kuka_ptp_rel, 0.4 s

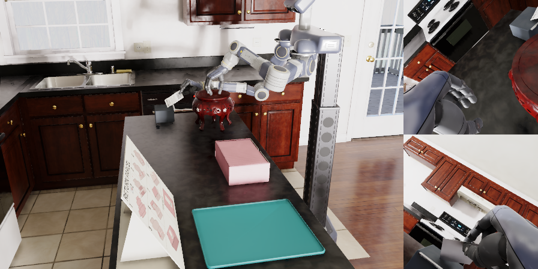R joints 30 31 -31 67 111 -31 -93, 693 -159 147, 75 43 -51, 44 26 86, 0, tips 15 42 123, 18 52 125, 6 43 65, -10 40 58, -21 39 53. L joints 53 91 -72 109 67 -86 54, 499 195 252, -2 0 -100, -100 0 2, 26, tips 15 -26 125, 21 -67 126, 4 -67 125, -12 -68 122, -27 -70 109. Torso joints 676. Base. Camera 540 2009 750, 1 -93 -37, -100 -1 -2

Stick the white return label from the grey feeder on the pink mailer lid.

R: PTP_REL {A1 11.99, A2 7.66, A3 -12.24, A4 14.72, A5 -23.24, A6 1.67, A7 37.41}
R: SET_middle({middle_x 0.0, middle_y 1.0, middle_z -0.5})
R: SET_ring({ring_x -0.9, ring_y 0.7, ring_z -0.7})
L: PTP_REL {A1 0.01, A2 -0.04, A3 -0.05, A4 0.03, A5 -0.05, A6 0.04, A7 0.02}
